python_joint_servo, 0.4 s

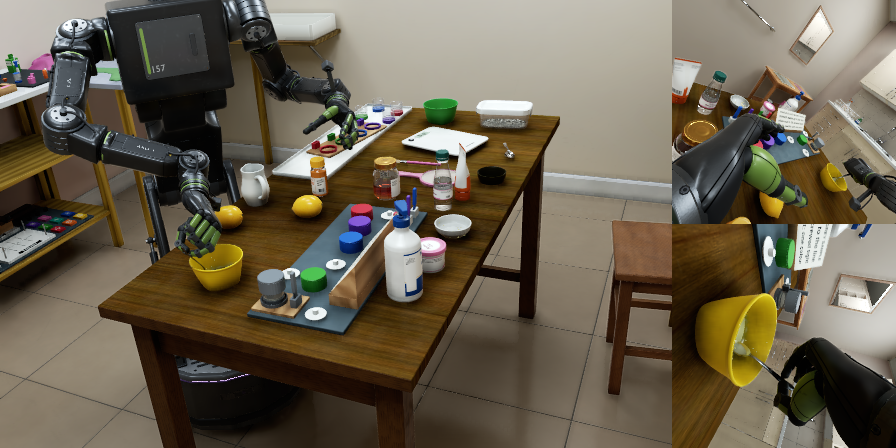R joints 66 15 -99 78 1 -73 33, 619 -97 848, 51 -68 -53, 79 61 -1, 0, tips 18 36 106, 19 54 108, 6 44 67, -10 41 60, -21 40 54. L joints -41 16 35 129 93 -38 21, 328 308 944, 55 -79 -26, -82 -57 1, 96, tips 15 10 124, 21 -103 125, 4 -104 125, -12 -104 122, -28 -101 104. Torso joints 439. Base. Camera 1904 -155 1514, -86 25 -45, 32 94 -9
right.servo_j([1.154, 0.268, -1.733, 1.369, 0.019, -1.272, 0.583])
right.gripper.move(0.000)
right.move_thumb(0.018, 0.036, 0.106)
right.move_index(0.019, 0.054, 0.108)
right.move_middle(0.006, 0.044, 0.067)
right.move_ring(-0.010, 0.041, 0.060)
right.move_little(-0.021, 0.040, 0.054)
left.servo_j([-0.723, 0.287, 0.619, 2.249, 1.622, -0.657, 0.366])
left.gripper.move(0.096)
left.move_thumb(0.015, 0.010, 0.124)
left.move_index(0.021, -0.103, 0.125)
left.move_middle(0.004, -0.104, 0.125)
left.move_ring(-0.012, -0.104, 0.122)
left.move_little(-0.028, -0.101, 0.104)
torso.move(0.439)
base.move(0.000, 0.000, 0.000)

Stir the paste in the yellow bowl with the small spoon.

right.servo_j([1.141, 0.209, -1.733, 1.378, 0.014, -1.340, 0.589])
right.move_thumb(0.018, 0.039, 0.104)
right.move_index(0.020, 0.050, 0.106)
left.servo_j([-0.724, 0.288, 0.619, 2.253, 1.618, -0.656, 0.370])
left.move_middle(0.004, -0.105, 0.126)
left.move_little(-0.028, -0.103, 0.103)
